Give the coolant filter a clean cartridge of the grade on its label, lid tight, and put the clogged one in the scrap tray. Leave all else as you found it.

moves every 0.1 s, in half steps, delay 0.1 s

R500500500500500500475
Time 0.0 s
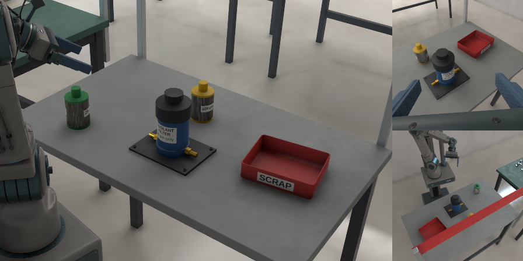C533 R444657554582551528536494407110e423598460

R502500501506504502500
R506502502512508507500
R512508507526518515500
R521512513541530526500
R525516517557542535500
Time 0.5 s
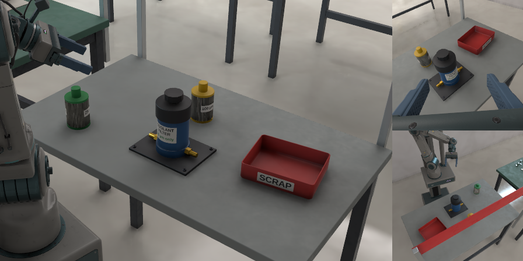C533 R446658555580553527527509404085e423598460

R529518519565552541500
R531518520569558542500
R532518522569562542500
R533520520567566541500
R533520520565568542500
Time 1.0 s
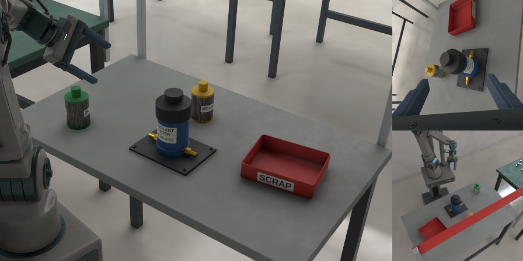C533 R453662561571566524468562428085e418597463

R532518522561568541500
R532518522559570540500
R531520520558574538500
R531520520556576537500
R531518520553578538500
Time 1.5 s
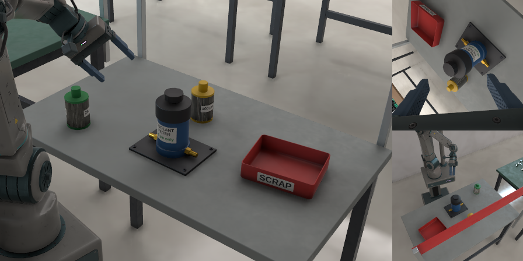C533 R462667566560577520421561504085e416595471

R531518520550580536500
R533518520548582535500
R532518522546584535500
R531518520542586533500
R530518521539588532500
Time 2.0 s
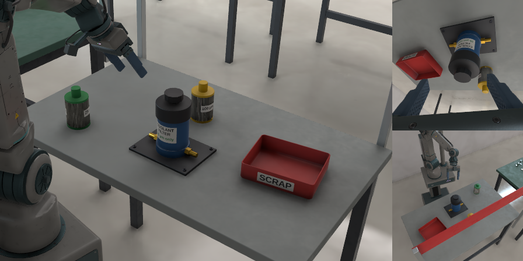C533 R470672571547587516441518579085e416593482

R530518521537588531500
R531518520535590530500
R531518520533592529500
R531518520530592528500
R531518520525594528500
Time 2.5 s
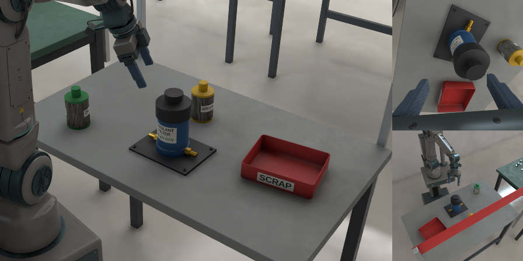C533 R478677577533594511519482596085e421593495

R529518519523596527500
R530518521520596526500
R530516521516596524500
R531516520512598523500e524514556
R531516520511598520500e522516557
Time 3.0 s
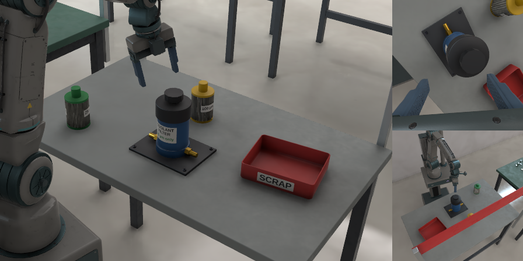C533 R486681582518598506589482542085e428596508

R528518521509598519500
R528518521505598519500
R528520516501588518500
R522522516499572513500
R515522511499550508500
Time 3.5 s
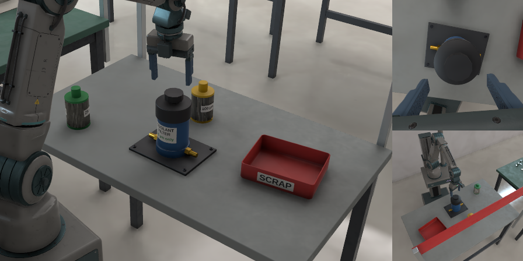C533 R493686587503600501591498460085e435601523

R508518506500528504500
R504512500499512502500
R500504500500504500500
hold
hold
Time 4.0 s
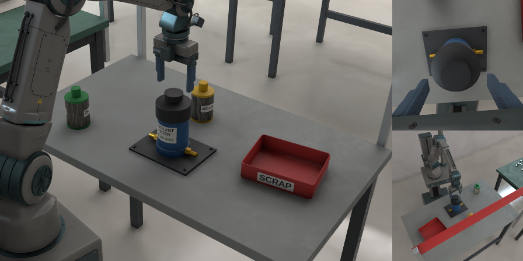C533 R495689588500600500582500443085e437603528

hold
R500502500500502500500
R500508500500506500500
R497516501500512500500e487506516
R497520503500516500485e472510531
R496524505500518500500e466514540
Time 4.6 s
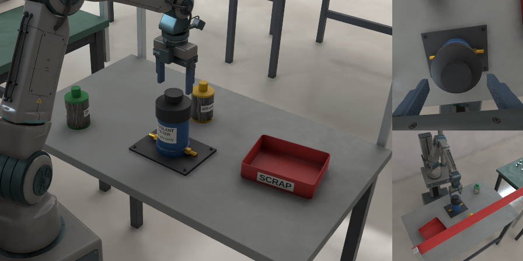C533 R494692588500600500578500438085e437604529

R497526503500520500500e468516541
R500528500500520500500e470518540
R500528500500518500500e474518537
R500524500500514500500e479516528
R501514498500508500500e486510518
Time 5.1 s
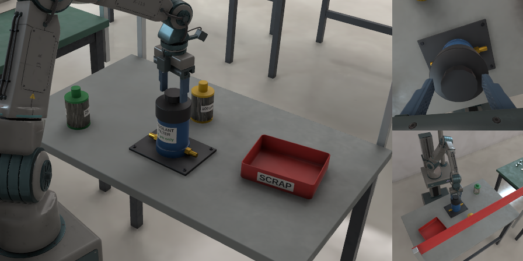C533 R494699589500600500567500426070e429608539

R501506498501504498500
hold
hold
hold
R500500500499500502460
R500500500499500502460
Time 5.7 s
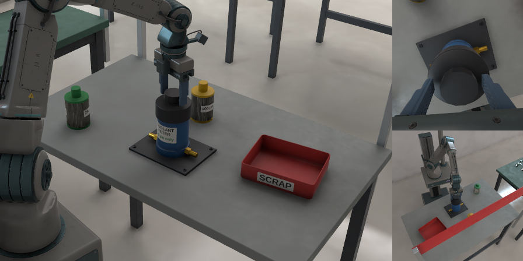C533 R494700589501600500565500424070e427609541

R500500500500500500460
R499500502500500500490
R499500502500484500490
R499500502500458500490
R499500502500428500500
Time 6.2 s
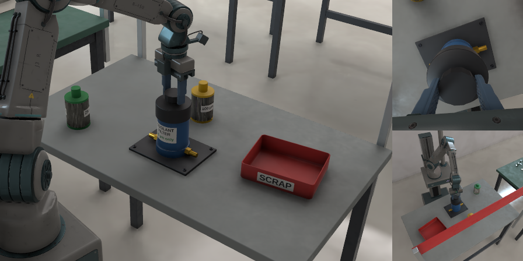C533 R494700589500600500567500426050e427609541

R499500502500402500500
R499500502500386500500
R499500502500382500500
R499500502500384500500
R499500502498386499500
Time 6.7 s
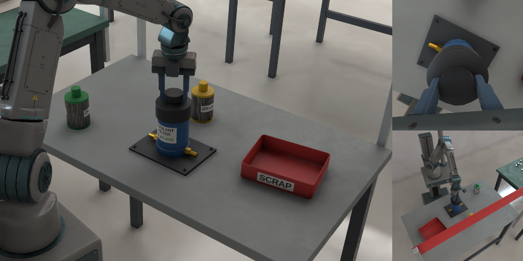C533 R494700589500600500600500502050e432607536

R499500502498384499500
R499500502500384500500
R499500502500384500500
R501500503500384500500
R501500503498384499500
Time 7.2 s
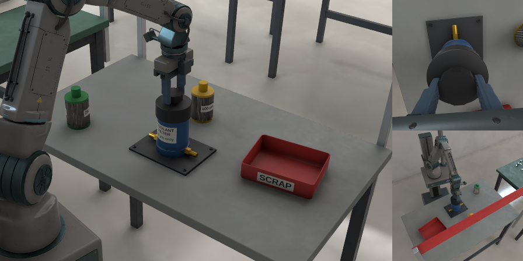C533 R494700589500600500549500587050e437605532

R501500503498384499500
R501500503498384499500
R501500503498384499500
R501500503498384499500
R501500503498384499500
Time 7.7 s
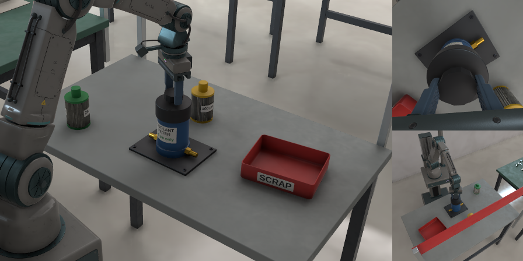C533 R494700589500600501449499586050e442605528

R501502503498386499500
R501502503498386499500
R501502503498384499500
R501502503499384497500
R501502503499384497500
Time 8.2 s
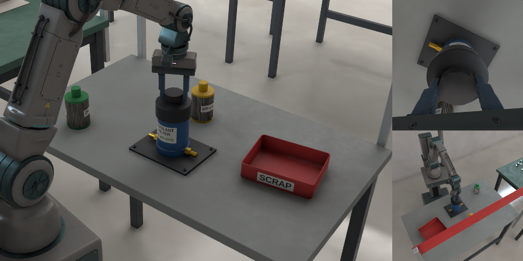C533 R494699588499600500400499499050e446605524

R501502503499384497500
R501502503499384497500
R501502503500384500500e509502493
R501502503500384500500
R501502503500384500500
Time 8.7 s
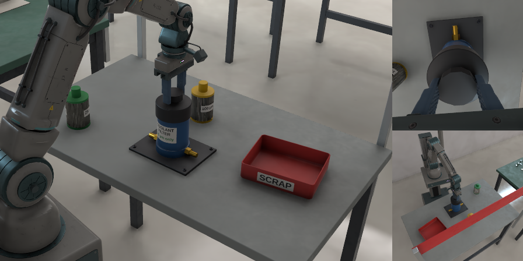C533 R494699589500600500451500413050e450605522

R501502503500384500500
R501502503500384500500
R501502503500396500500
R501502503500414500500
R501502503500440500500
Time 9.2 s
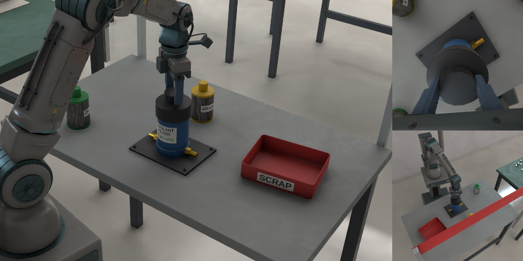C533 R494699589500600500549500413050e454606519

hold
R501502503500492500500
hold
hold
R500500500
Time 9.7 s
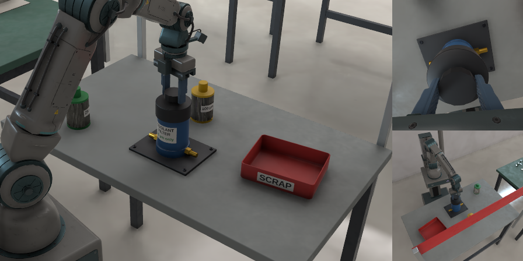C533 R494699589500600500571500430050e456606518

hold
hold
hold
R500500500500500500514
hold
hold
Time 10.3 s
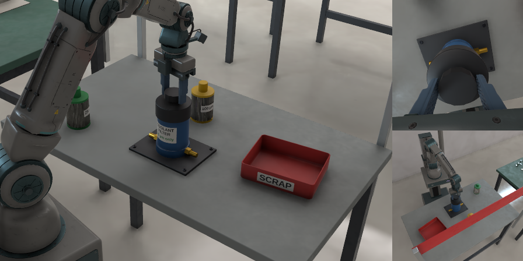C533 R494699589500600500571500430064e456606518

hold
R500500500500520500500
R502502501500562500500
R501502503500598500500
R499500502500614500500
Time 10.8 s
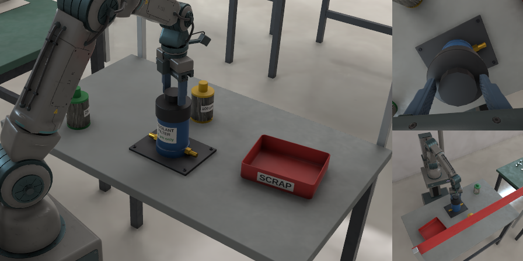C533 R494700589500600500548500412064e455606518

R498500499500616500500
R500500500500616500500
R500500500500616500500
R500498500500616500500
R500498500500614500500
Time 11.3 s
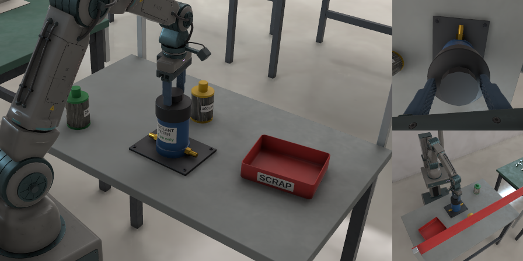C533 R494700589500600500448500415064e450605522

R500500500500614500500
R500500500500616500500
R500500500500616500500
R500500500500616500500
R500500500500616500500
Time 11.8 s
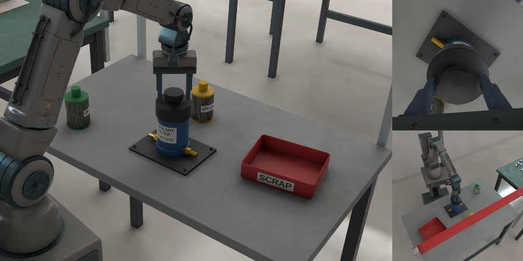C533 R494699589500600500400500502064e446605525

R500500500500616500500
R500500500500614500500
R500500500500614500500
R500500500501616498500
R498500499501616498500
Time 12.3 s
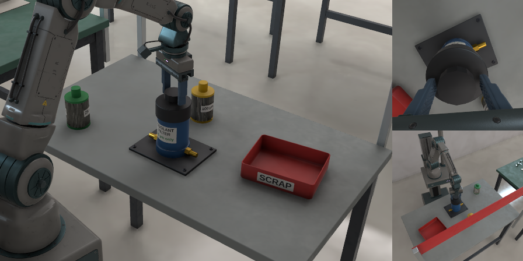C533 R494699589500600500451500587064e442605528

R498500499500616500500
R500500500502616501500
R502500501502616501500
R500500500500616500500e477504518
R500500500500616500500
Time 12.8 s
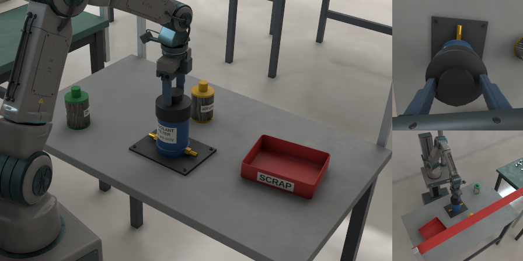C533 R494699589500600500552500585064e438606531

R498500499500614500500
R501500498500614500500
R500500500501616498500
R499500502501616498500
R498500499500616500500
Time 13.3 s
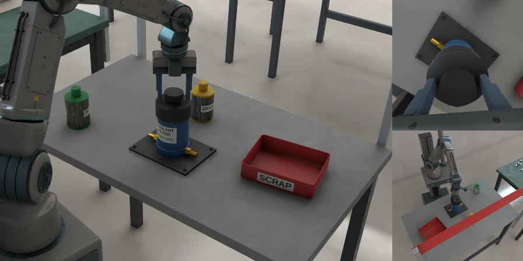C533 R494700589500600500600500498064e433607536

R501500498500616500500
R500500500501598498500
R500500500501554498500
R500498500500518500500
hold
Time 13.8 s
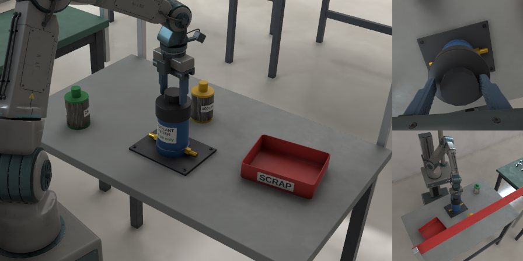C533 R494699589500600500570500429064e428609540

R500500500
R500500500500498500460
R500500500500498500460
R499500502502500501490
R499500502500500500490
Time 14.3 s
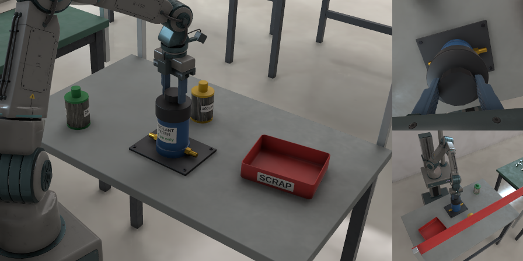C533 R494699589500600500570500429050e428609540

R499500502500490500490
R499500502500470500500
R499500502500442500500
R499500502500412500500
R499500502500392500500
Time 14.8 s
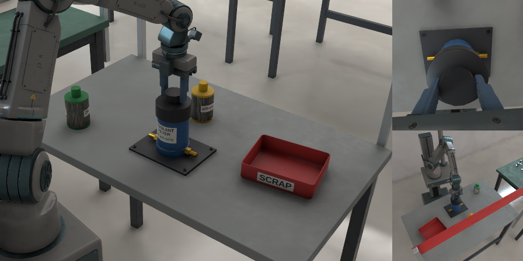C533 R494699589500600500588500452050e429608539

R499500502500384500500
R499500502500384500500
R499500502498384499500
R499500502498384499500
R499500502498384499500
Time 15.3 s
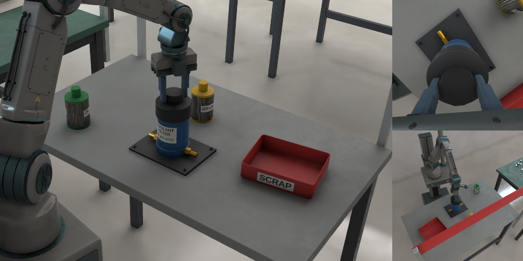C533 R494699589500600500586500551050e434606534

R499500502499384502500
R501500503499384502500
R501500503497384501500
R501500503498386499500
R501500503498386499500
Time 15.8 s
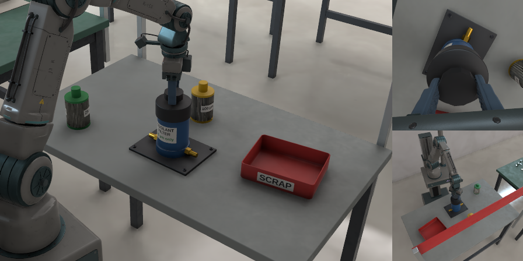C533 R494699589500600500499500600050e439605530

R501500503498384499500
R501500503498384499500
R501500503498384499500
R501500503498384499500
R501500503498384499500
